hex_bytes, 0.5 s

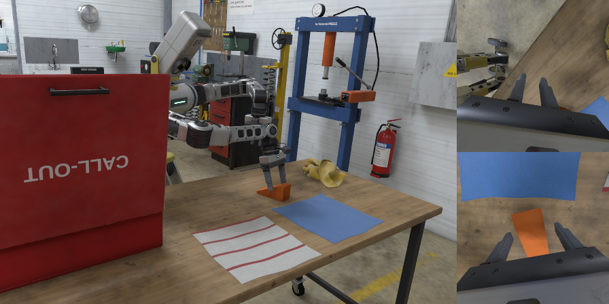R 216 518 1343, 23 95 -20, -64 -1 -77, 85. L 150 429 1625, 0 100 0, 88 0 -47, 28. Base. Camera 573, 1 28 96, 100 -5 0

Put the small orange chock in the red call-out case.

7B47E097F8008008003A5800800800800800800BE9800800800
